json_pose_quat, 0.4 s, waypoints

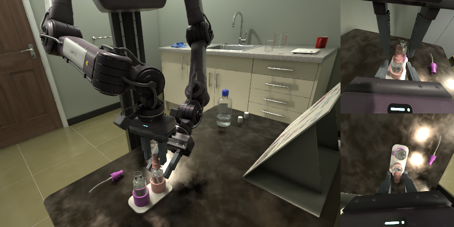R 491 -98 116, 0 0 -100, -81 -59 0, 38. L 487 -91 66, 48 -74 -47, -84 -54 0, 48. Base. Camera 901 -215 436, -84 34 -42, 40 91 -6
{"right": {"position": [0.491, -0.098, 0.116], "rotation": [0.000, 0.890, -0.455, 0.001], "gripper": 0.038}, "left": {"position": [0.487, -0.091, 0.066], "rotation": [0.248, 0.751, -0.410, 0.453], "gripper": 0.048}, "base": [0.000, 0.000, 0.000]}

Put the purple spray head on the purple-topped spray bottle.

{"right": {"position": [0.473, -0.113, 0.152], "rotation": [0.036, 0.970, -0.240, 0.023]}, "left": {"position": [0.465, -0.058, 0.087], "rotation": [0.248, 0.751, -0.410, 0.454]}}
